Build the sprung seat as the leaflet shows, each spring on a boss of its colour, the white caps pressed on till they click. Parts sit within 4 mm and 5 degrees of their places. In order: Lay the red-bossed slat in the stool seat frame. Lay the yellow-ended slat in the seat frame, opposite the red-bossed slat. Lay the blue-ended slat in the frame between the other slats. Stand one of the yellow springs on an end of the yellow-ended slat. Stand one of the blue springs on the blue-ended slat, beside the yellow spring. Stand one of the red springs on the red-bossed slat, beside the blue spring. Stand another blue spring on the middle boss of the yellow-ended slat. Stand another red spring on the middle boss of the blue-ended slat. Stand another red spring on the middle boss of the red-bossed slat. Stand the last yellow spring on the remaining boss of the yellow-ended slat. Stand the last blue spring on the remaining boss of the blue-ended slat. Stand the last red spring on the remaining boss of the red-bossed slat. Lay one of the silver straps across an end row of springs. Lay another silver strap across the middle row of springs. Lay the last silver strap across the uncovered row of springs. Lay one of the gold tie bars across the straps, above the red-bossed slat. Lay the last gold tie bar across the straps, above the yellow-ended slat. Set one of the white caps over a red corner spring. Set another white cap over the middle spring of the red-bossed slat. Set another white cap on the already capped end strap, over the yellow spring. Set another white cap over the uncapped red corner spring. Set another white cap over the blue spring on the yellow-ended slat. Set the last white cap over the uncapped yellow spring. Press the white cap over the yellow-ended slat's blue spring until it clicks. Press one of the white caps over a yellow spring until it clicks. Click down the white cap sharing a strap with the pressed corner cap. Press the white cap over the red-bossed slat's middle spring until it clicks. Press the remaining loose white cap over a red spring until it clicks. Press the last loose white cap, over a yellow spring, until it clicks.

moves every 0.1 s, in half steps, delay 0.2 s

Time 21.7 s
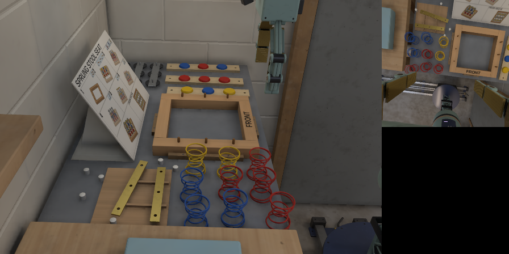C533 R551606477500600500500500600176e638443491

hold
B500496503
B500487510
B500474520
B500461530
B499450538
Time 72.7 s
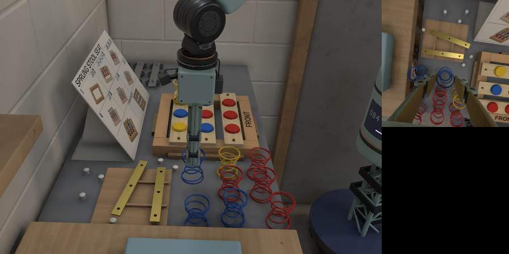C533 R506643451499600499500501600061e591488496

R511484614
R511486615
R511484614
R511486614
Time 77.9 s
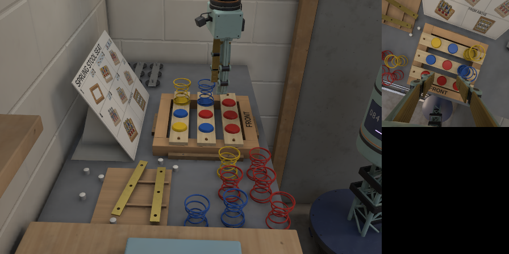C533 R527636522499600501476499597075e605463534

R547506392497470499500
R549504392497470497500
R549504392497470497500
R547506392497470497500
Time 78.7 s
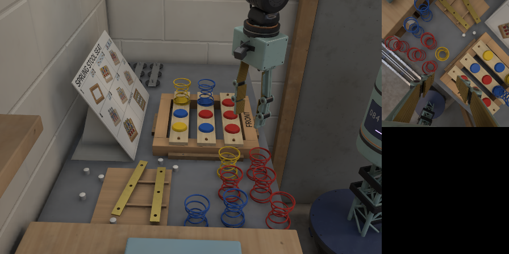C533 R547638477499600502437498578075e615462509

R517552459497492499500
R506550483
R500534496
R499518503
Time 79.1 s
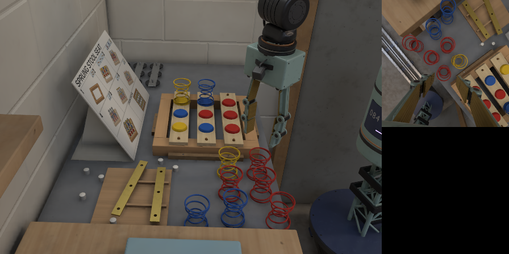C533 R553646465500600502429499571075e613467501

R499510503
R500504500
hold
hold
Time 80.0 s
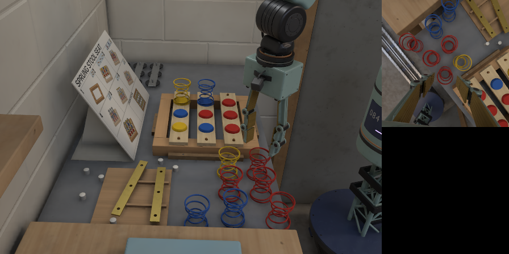C533 R553651465500600500429500571075e609470500

R502522499
R500510500
hold
R500500500498500501481
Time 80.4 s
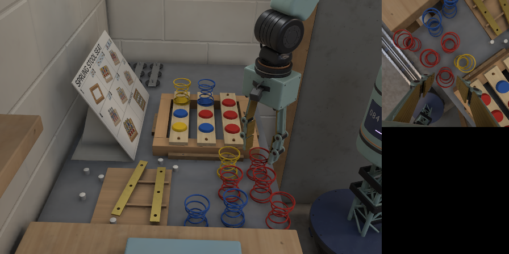C533 R553657465500600500429500571075e607473498

hold
R501500502500500500500
hold
R500500500
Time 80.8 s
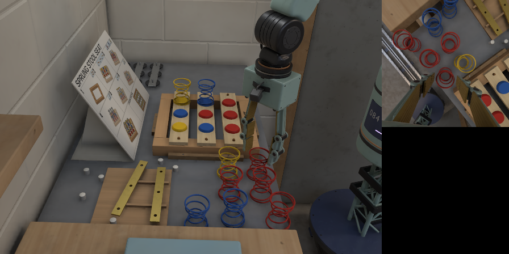C533 R553657465500600499430500571066e607472498

hold
hold
hold
R500486500
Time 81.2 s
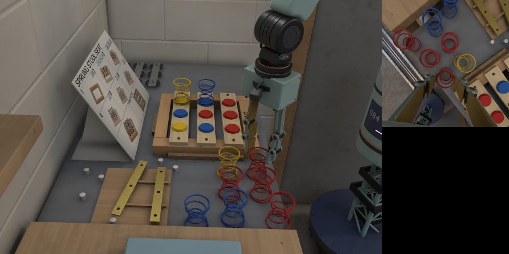C533 R553657465500600500429500571059e607472498

R501468502
R499442509
R494428519
R490424547
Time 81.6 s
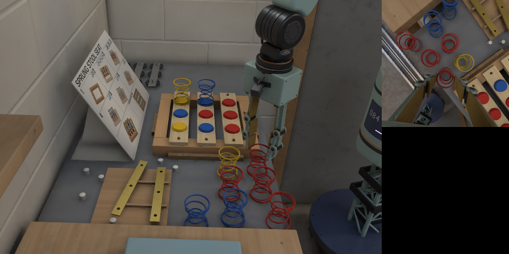C533 R553651466499600500429500571059e610469501

R486432576
R480452600
R479472608500500500500
R477486614
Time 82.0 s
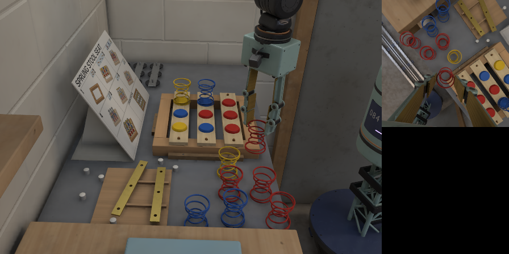C533 R550637480499600499429501571059e616460514

R477488615
R479490615503500501500
R479490615
R477488615
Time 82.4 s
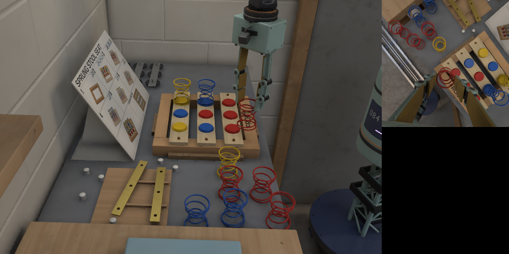C533 R546634503499600497429502571059e616457528

R477488614
R477488614503500501500
R478490613
R480494606
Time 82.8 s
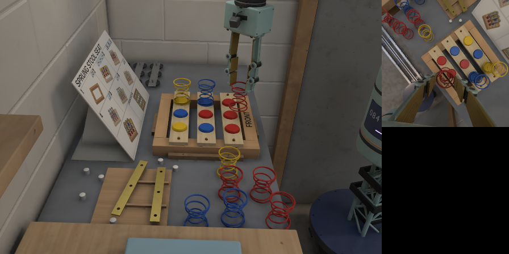C533 R541631527499600496429502571059e615455542

R481502592
R487524567504502500500
R490546542
R494550519
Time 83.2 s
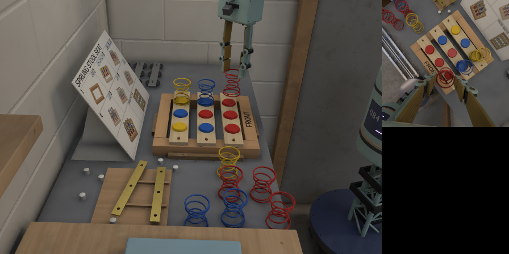C533 R538632546499600495429502571059e613456552

R498534505
R500518500
R499510498
R500504500
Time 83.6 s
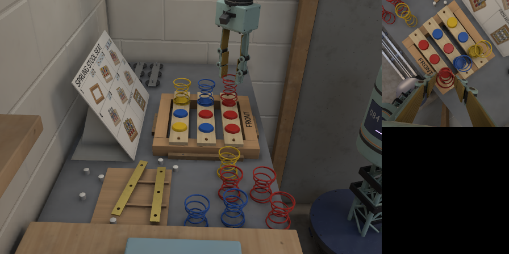C533 R537640548498600497430501571059e607459552

hold
hold
hold
hold
R500502500
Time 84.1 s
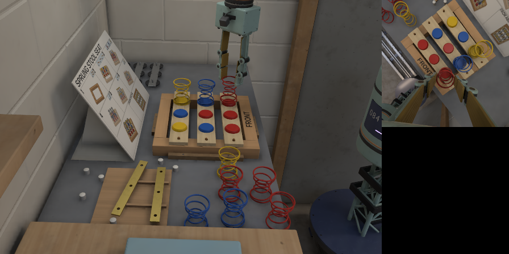C533 R537640548498600497430501571059e607460552

R500506500
R500510500
R500510500
R502510499
R502510499
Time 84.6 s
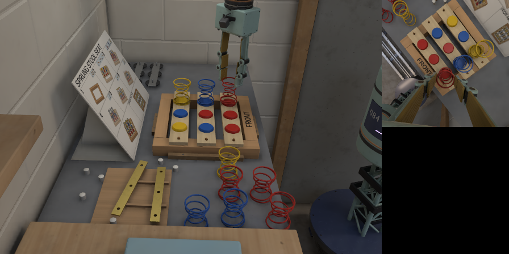C533 R537642548498600497430501571059e606461552

R500508500
R500506500
hold
hold
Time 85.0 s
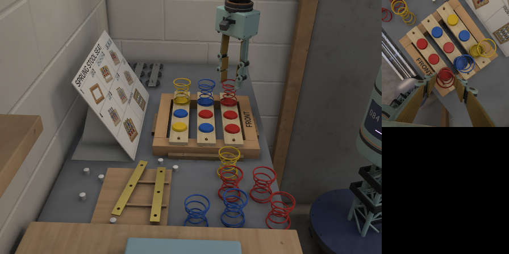C533 R537644548498600497430501571059e605461552

hold
R498500501500500500515
hold
hold
hold
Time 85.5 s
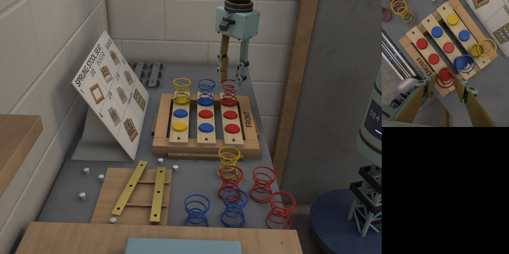C533 R537644548498600497430501571063e604462552

hold
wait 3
R502484499
R500468496
R500456477
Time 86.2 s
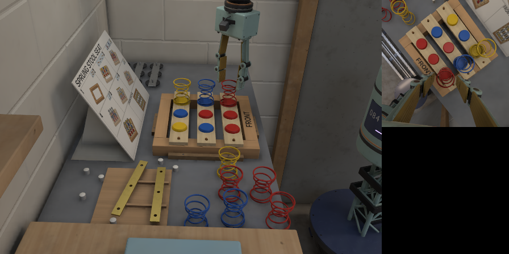C533 R537644548498600497430501571075e605461552

R498460454
R497476424
R496492405
R493504391
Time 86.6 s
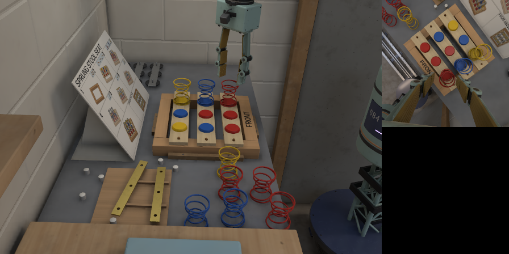C533 R537635542498600497430500571075e611457547

R496504386
R498504381
R495504380497498499500
R496504382
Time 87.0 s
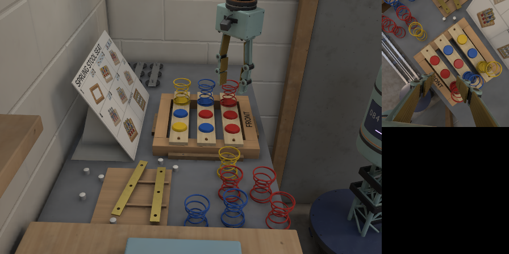C533 R536635520498600499430500571075e610459534

R496504382497500499500
R496506382
R493504381
R495504380
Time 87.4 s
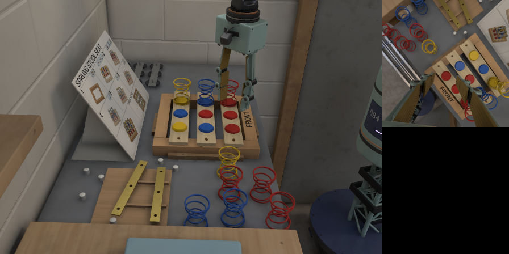C533 R535636495499600500430500571075e608463520

R496504382
R496504382498500501500
R496506382
R495506380
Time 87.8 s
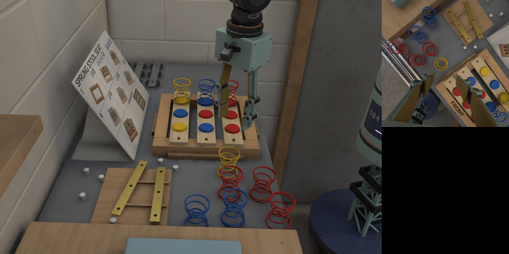C533 R534637471499600500430500571075e608468506

R494504383
R494504383
R494506383
R496508393497498499500
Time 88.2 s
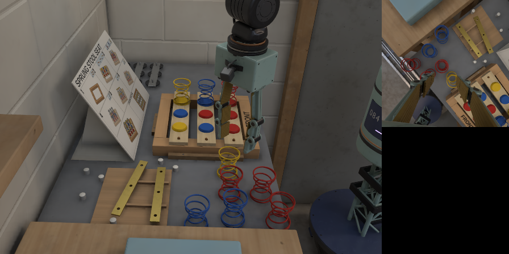C533 R533638446500600501430499571075e607475492

R496514405
R495534431
R497552458
R497550482
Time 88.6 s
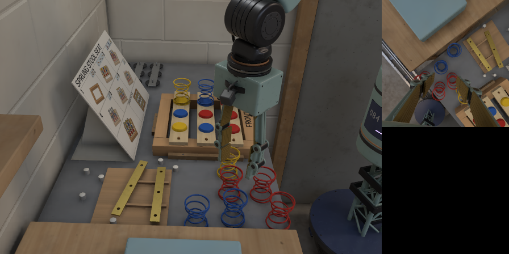C533 R532640425501600502429499571075e605484480

R500536494
R500518500
R498512501
hold
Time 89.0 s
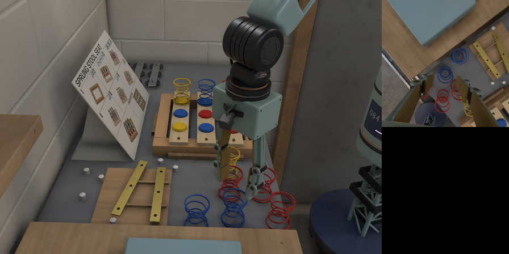C533 R532649421500600501429500571075e603489477

hold
hold
R500514500
R503528501
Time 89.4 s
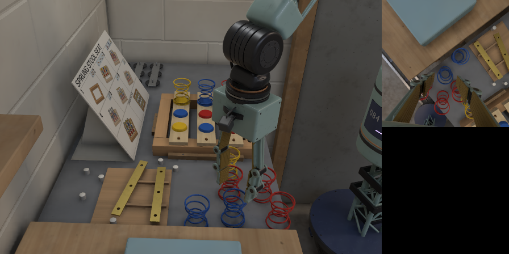C533 R532650421500600500429500571075e602489477

R502536499
R500530500
R500520500
R501512502
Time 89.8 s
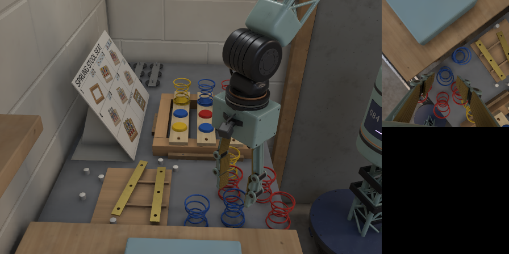C533 R532655421500600500429500571075e600492475

hold
R500500500
hold
R500500500500500500481
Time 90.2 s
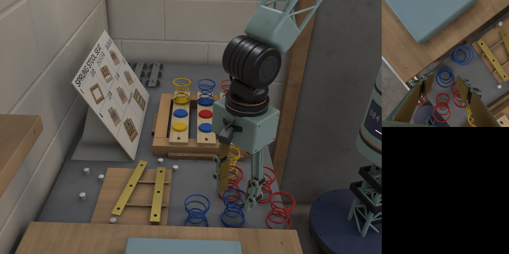C533 R532657421500600500429500571075e600492475

hold
hold
hold
hold
hold
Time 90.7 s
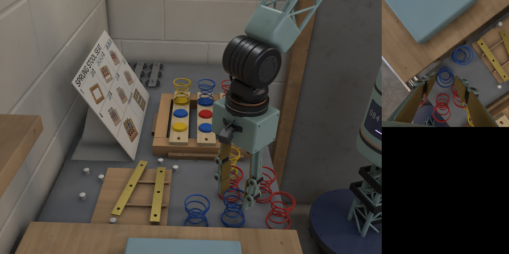C533 R532657421500600500429500571060e600492475

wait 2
R500488500
R500470500
R500446500
R498428501
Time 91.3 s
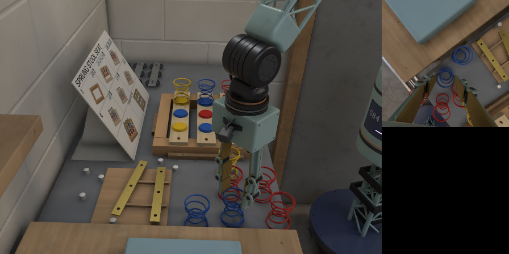C533 R532654421500600500429500571060e601491476

R497412510
R493404520
R484408542
R477422564
